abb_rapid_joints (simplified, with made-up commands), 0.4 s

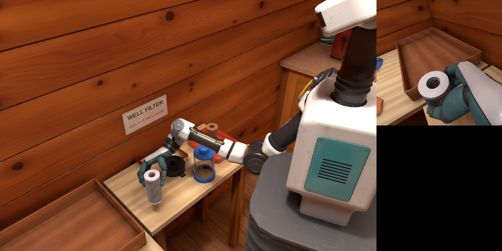R joints 25 -2 79 52 -80 -4, 527 -16 152, -30 70 -65, 92 40 0, 49, tips 16 15 125, 22 79 125, 4 80 125, -13 76 122, -27 75 110. Torso joints 445. Base. Camera 59 612 956, 36 -73 -58, -91 -42 -4
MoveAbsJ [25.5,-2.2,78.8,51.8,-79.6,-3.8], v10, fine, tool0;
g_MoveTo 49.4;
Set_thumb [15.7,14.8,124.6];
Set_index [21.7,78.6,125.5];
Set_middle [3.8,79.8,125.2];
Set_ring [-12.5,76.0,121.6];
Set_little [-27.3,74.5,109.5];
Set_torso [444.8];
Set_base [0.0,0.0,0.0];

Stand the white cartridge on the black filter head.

MoveAbsJ [24.1,8.8,83.8,58.3,-76.5,3.0], v300, fine, tool0;
g_MoveTo 34.6;
Set_thumb [15.7,38.8,119.5];
Set_index [20.7,64.5,123.5];
Set_middle [4.2,71.8,124.2];
Set_ring [-12.5,72.4,120.8];
Set_little [-27.2,74.4,109.5];
